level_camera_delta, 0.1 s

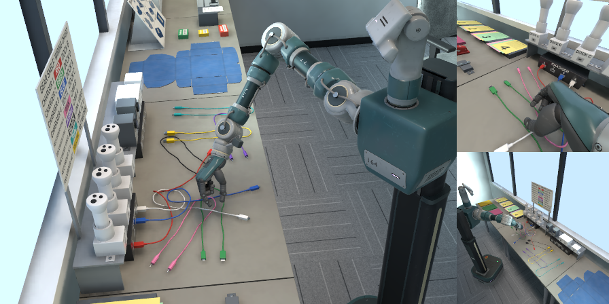R -95 1090 1313, 19 89 -40, -90 0 -43, 14, tips 15 26 124, 15 68 125, 7 43 74, -10 40 66, -21 39 59. Base. Camera 1168, -3 57 82, 100 5 0

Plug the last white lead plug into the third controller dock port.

R526502502500470500501t500500500i500500500m500500500r500500500l500500500 B500500500
